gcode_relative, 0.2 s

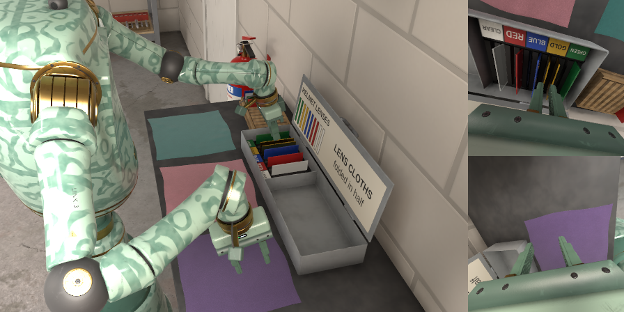R 351 -382 123, 26 -1 -97, -96 1 -26, 50. L 559 105 88, 26 0 -97, 0 100 0, 12. Base. Camera 160 -998 861, 19 78 -59, 97 -24 0

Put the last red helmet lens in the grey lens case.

T2 G91 G1 X3.0 Y31.0 Z6.0 A0.0 B-0.1 C-0.5 S12.1
